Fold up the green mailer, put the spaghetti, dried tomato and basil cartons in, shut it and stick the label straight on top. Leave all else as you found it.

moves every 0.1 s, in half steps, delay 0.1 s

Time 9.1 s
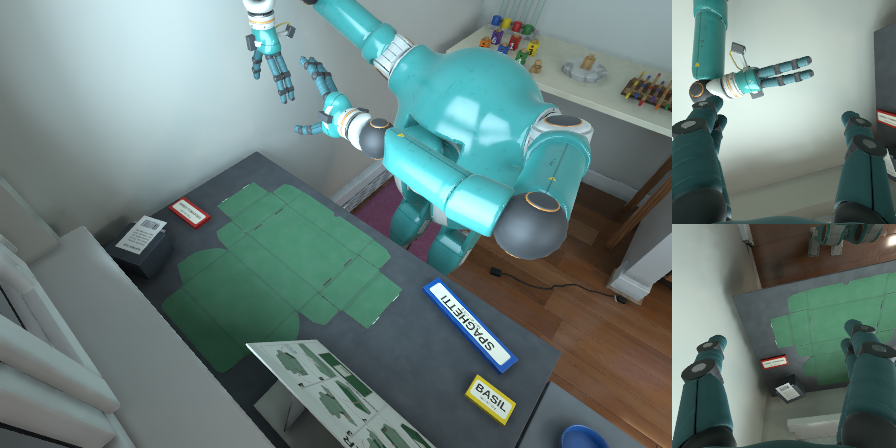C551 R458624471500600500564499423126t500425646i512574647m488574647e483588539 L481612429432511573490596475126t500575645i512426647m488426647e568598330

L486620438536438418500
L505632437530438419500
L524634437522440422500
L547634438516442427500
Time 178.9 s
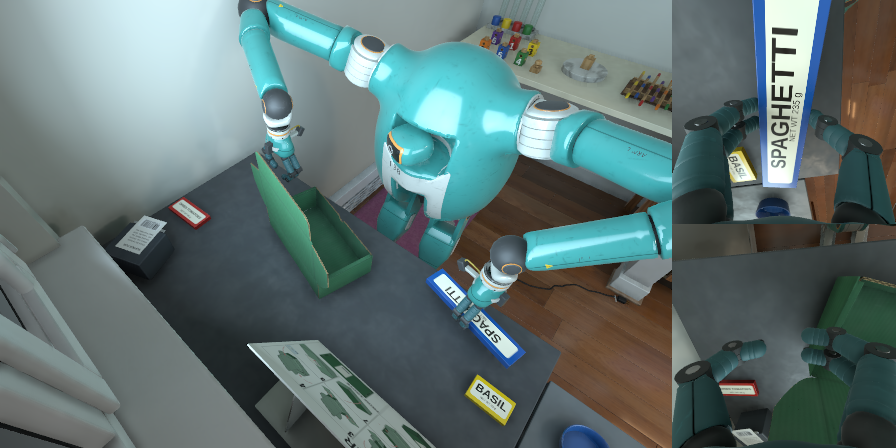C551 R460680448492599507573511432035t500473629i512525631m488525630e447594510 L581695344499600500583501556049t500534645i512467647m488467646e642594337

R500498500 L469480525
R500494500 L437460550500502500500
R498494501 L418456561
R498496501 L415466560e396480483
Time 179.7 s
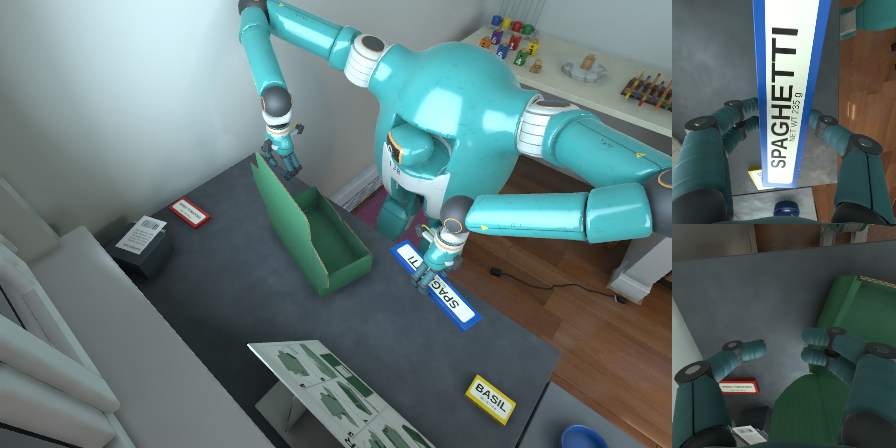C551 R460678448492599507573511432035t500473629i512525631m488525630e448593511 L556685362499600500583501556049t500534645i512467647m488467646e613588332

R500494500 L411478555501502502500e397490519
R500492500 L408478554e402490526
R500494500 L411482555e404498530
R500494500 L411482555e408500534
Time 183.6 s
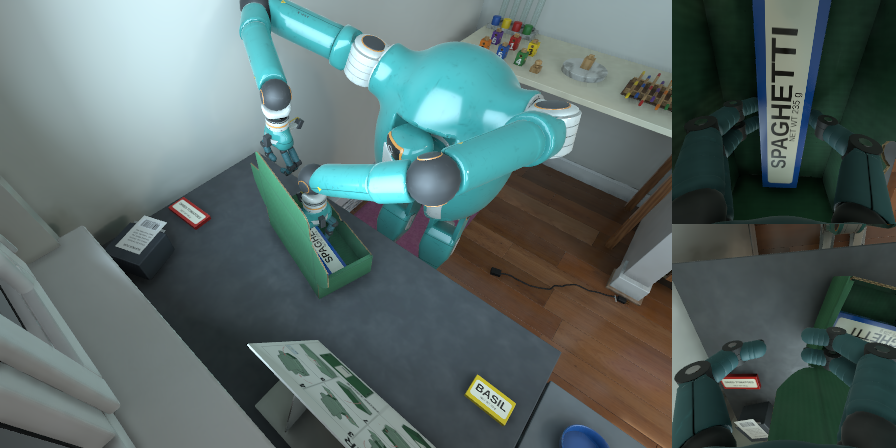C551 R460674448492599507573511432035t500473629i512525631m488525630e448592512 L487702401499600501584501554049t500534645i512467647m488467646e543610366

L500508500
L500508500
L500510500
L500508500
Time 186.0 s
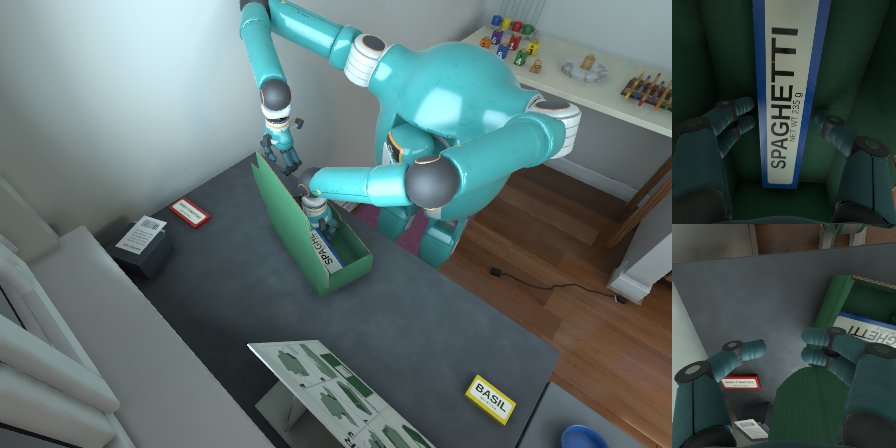C551 R460673448492599507573511432035t500473629i512525631m488525630e448592512 L487705401499600500584501554066t500542645i512459647m488459646e543612366

L500430500
L500422500
L500414500e513444494
L500416500e512446497
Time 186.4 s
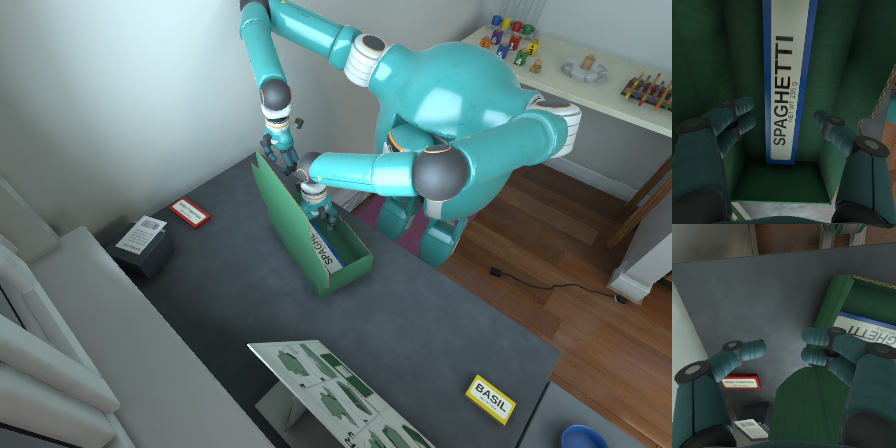C551 R460673448492599507573511432035t500473629i512525631m488525630e448592512 L487691401498600501584501554066t500542645i512459647m488459646e545604364

L500446500e508468499
Le504490500
hold
L500502500
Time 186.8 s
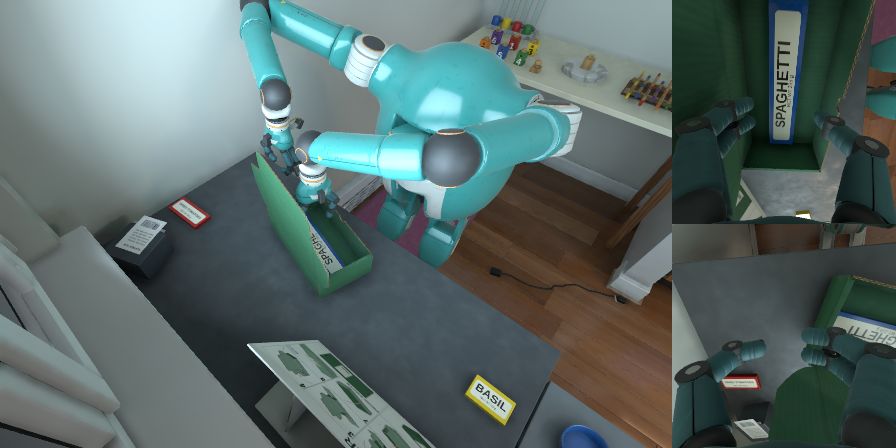C551 R460673448492599507573511432035t500473629i512525631m488525630e448592512 L487679401498600501584501554066t500542645i512459647m488459646e547596364

hold
hold
Rt500499502i500502502m500502502
Rt500492509i500512510m500512510
Rt500471517i500530517m500530517
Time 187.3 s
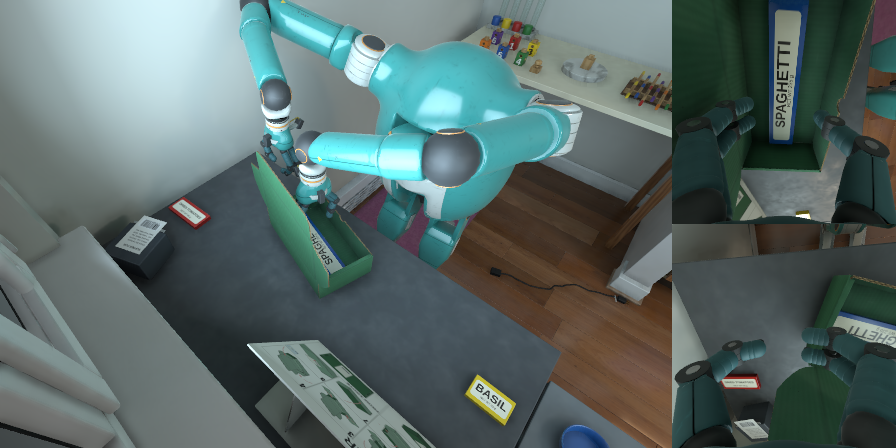C551 R460673448492599507573511432036t500473631i512526632m488526632e448592512 L487679401499600501584501554066t500542645i512459647m488459646e547596364

Rt500460514i500537514m500537514
Rt500463507i500532507m500532507
Rt500478500i500518501m500518501
Rt500490498i500512498m500511498
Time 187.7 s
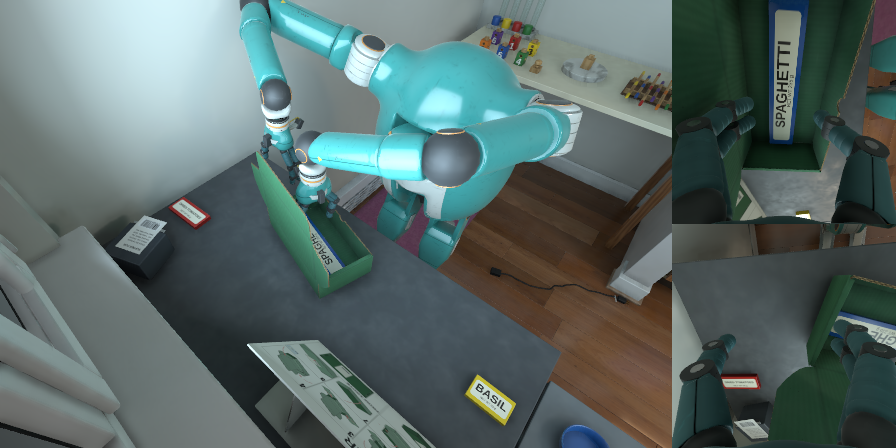C551 R460673448492599507573511432118t500431647i512566648m488566648e448592512 L487679401499600501584501554066t500542645i512459647m488459646e547596364

Rt500496499m500506499
Ri500504499
R485500511500506500500t500509500i500492500m500492500 L518500486500498500500t500506500i500494500m500493500
R461500530498520501500t500512500i500488500m500488500 L549502457500494500500
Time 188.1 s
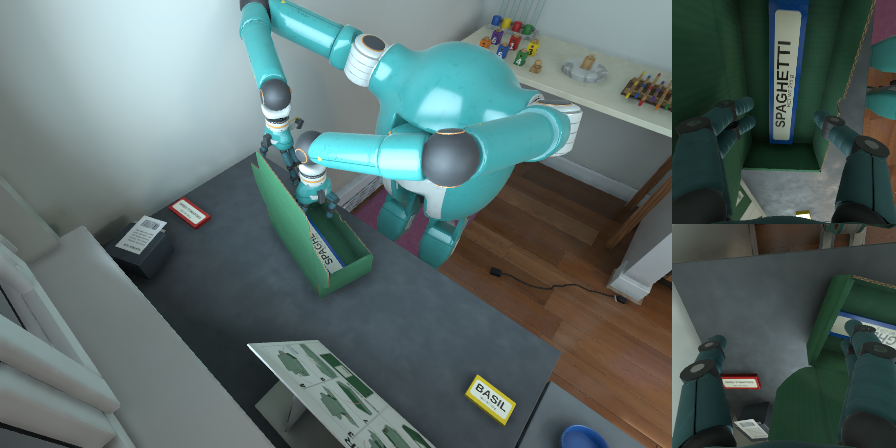C551 R460673448492599507573511432126t500425646i512574647m488574647e448592512 L487679401499600501584501554066t500542645i512459647m488459646e547596364

R446500541497528499500t500511500i500489500m500489500 L571504433500492500500
R443500539497530499500t500508499i500490499m500490499 L578504428500492500500e569480434
R442500528498530501500t500507500i500489500m500489500 L575506427500492500500e571482442
R445504520498530501500t500506500i500489500m500489500 L572506426500492500500i500499500e574486445
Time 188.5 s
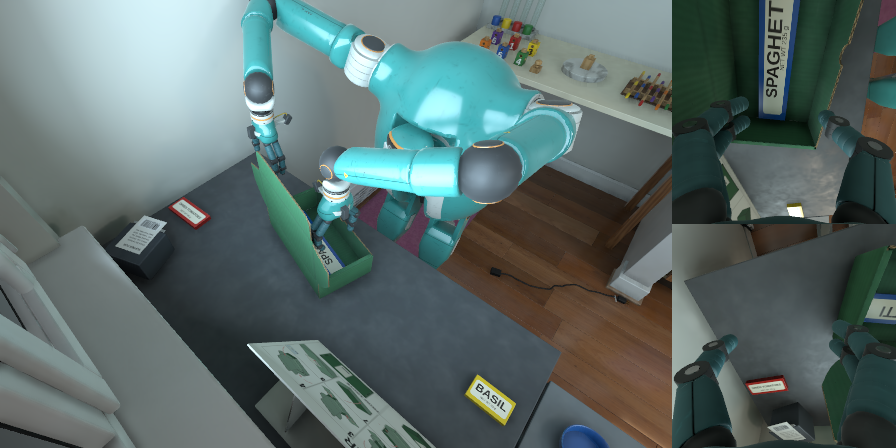C551 R449674456494600507557509419102t500439646i512558647m488558647e453593522 L502680388498600500581501558077t500548645i512454647m488453646e558593352

R447504513498532501500t500506500i500495500m500496500 L571508424499494498500e576492449
R450506505498532501500t500507500i500496500m500496500 L572510426501494497500e577496452
R451506498498530501500t500501500i500499500m500499500 L571506424500494500500e582494459
R453508492498530501500t500502500i500494500m500494500 L573508424500494500500e585496464
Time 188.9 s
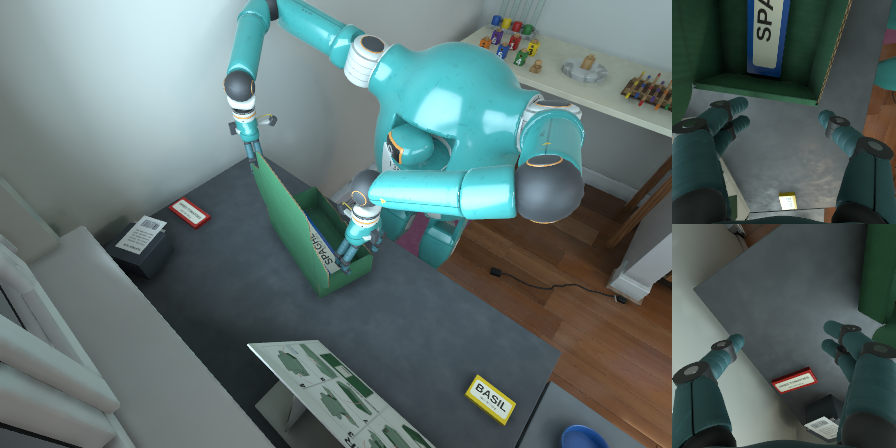C551 R437675458496600506537508407087t500447646i512551647m488551647e454593524 L518682372498600501578501562078t500548645i512453647m488453646e575591341

R452508486496530502500t500500499i500498500m500498500 L571508424499494498500
R454512481498530501500t500502500 L571510424
R455512478498530501500t500512500i500493500m500493500 L571508423499496498500
R456512474497530499500t500503500i500501500m500501500 L571508423500494500500
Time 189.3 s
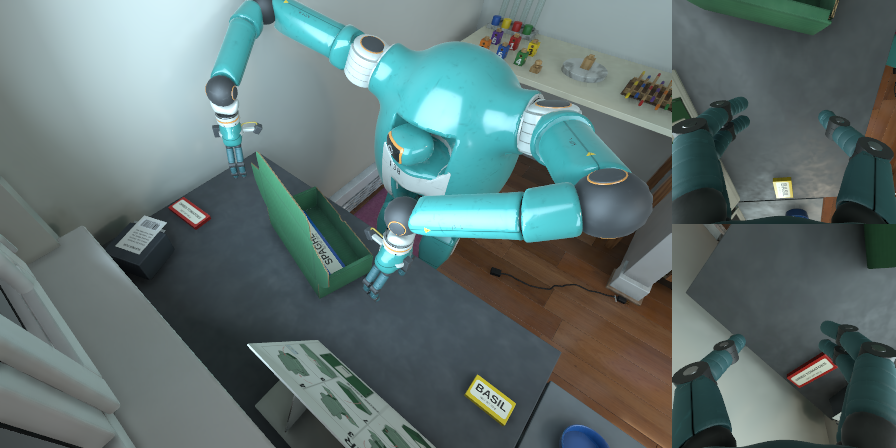C551 R427677455497600506515506401083t500448646i512548647m488548647e451594519 L533684355499600500576501565078t500548645i512453647m488453646e593591334

R454512470496530500500 L569506423500494500500e584500491
R455514468496530502500 L571506424499496498500e580498497
R455514468498530501500 L571506423499496498500e577502501
R455514468498530501500 L571508423500494500500e576506503
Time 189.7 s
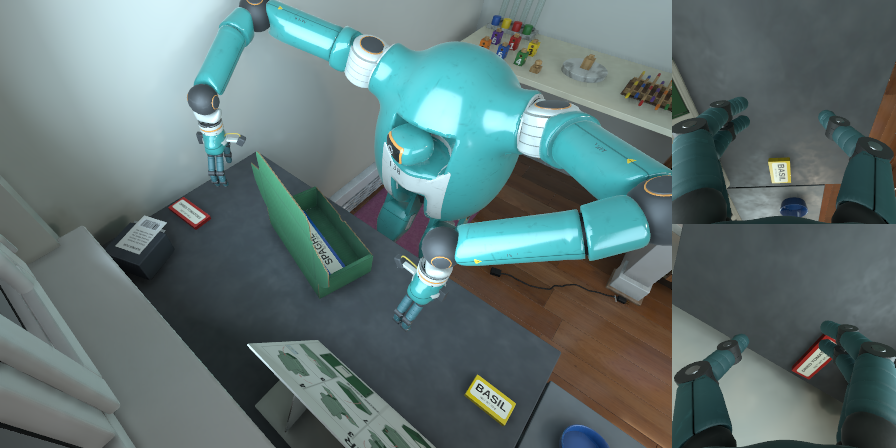C551 R418679449498600504493504400080t500451646i512548647m488548647e447596511 L549685339499600500574501568078t500548645i512453647m488453646e612591331

R452516466498532501500 L569508423500494500500e570506506
R450516467496532502500 L571506424499494498500e565508508
R450514467496530502500 L571504423497496499500e559508511
R449514470498530501500 L571504423498496501500e551506512
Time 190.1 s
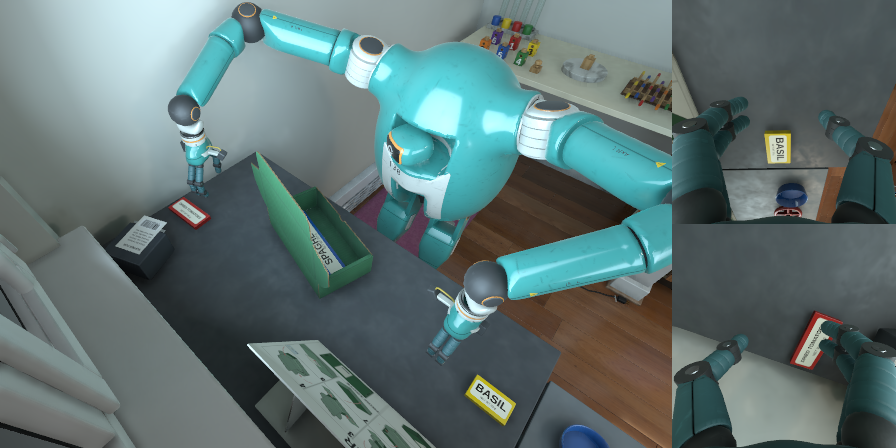C551 R407683442499600502469502405081t500451646i512548647m488548647e443599502 L564687322499600500570501571078t500548645i512453647m488453646e628593333

R448516473498530501500 L571506424500494500500
R447516475498530501500 L569504423500494500500
R446514478496530502500e493518450 L567504429499496498500
R444514483496528502500 L559502436499496498500
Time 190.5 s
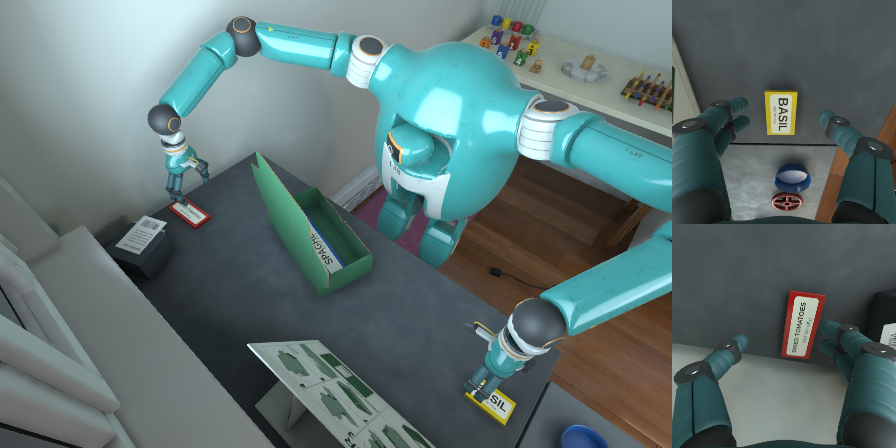C551 R396686436500600501449501414081t500451646i512548647m488548647e441603491 L580688306498600500568501573078t500548645i512453647m488453646e638595335

R455508487498522501500 L541502455
R480508494 L519502478
hold
hold
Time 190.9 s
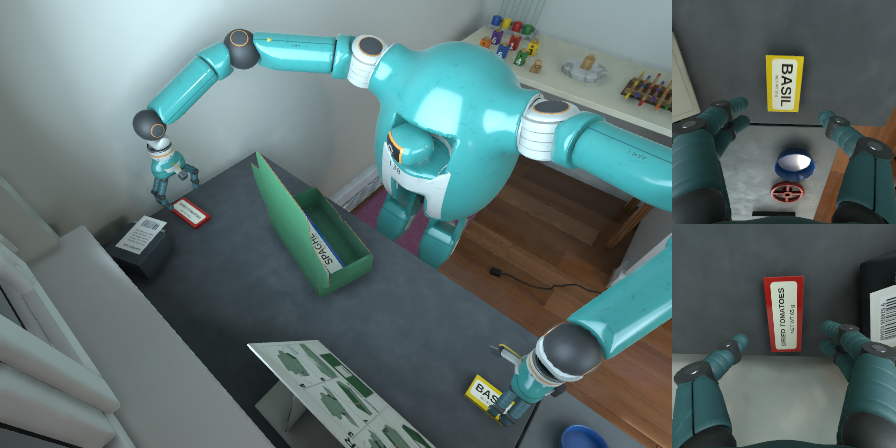C551 R389688434500600500438500421081t500451646i512548647m488548647e440607482 L587688298499600500567501574078t500548645i512453647m488453646e642596336

hold
hold
hold
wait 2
R500530500
